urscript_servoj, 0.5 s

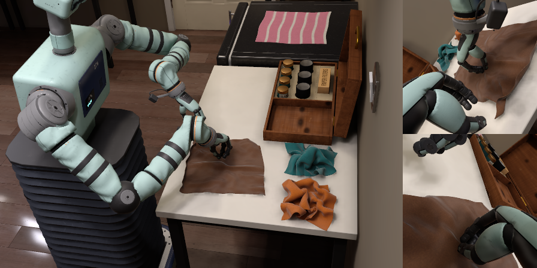R joints 45 20 -44 99 60 -84 36, 470 26 11, 0 1 -100, 65 76 0, 1, tips 13 34 103, 17 46 104, 3 48 104. L joints 46 49 -55 141 66 -115 107, 364 106 75, -1 1 -100, -96 27 1, 21, tips 13 -22 104, 18 -56 105, 3 -56 105. Torso joints 242. Base. Camera 771 -1158 1087, -22 75 -62, 97 21 -10
servoj([0.7908, 0.3556, -0.7746, 1.7283, 1.0398, -1.4648, 0.6335]) # right
rq_move(252) # right
set_thumb([0.013, 0.034, 0.103]) # right
set_index([0.017, 0.046, 0.104]) # right
set_middle([0.003, 0.048, 0.104]) # right
servoj([0.8065, 0.8504, -0.9567, 2.4683, 1.1484, -2.0102, 1.8678]) # left
rq_move(187) # left
set_thumb([0.013, -0.022, 0.104]) # left
set_index([0.018, -0.056, 0.105]) # left
set_middle([0.003, -0.056, 0.105]) # left
set_torso([0.242])
set_base([0.000, 0.000, 0.0000])

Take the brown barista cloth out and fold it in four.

servoj([0.8014, 0.3629, -0.7688, 1.7509, 1.0620, -1.4986, 0.6571]) # right
rq_move(212) # right
set_thumb([0.012, 0.025, 0.104]) # right
set_index([0.017, 0.053, 0.105]) # right
set_middle([0.003, 0.053, 0.105]) # right
servoj([0.8061, 0.8414, -0.9610, 2.4609, 1.1316, -2.0065, 1.8636]) # left
set_base([0.000, 0.000, -0.0001])
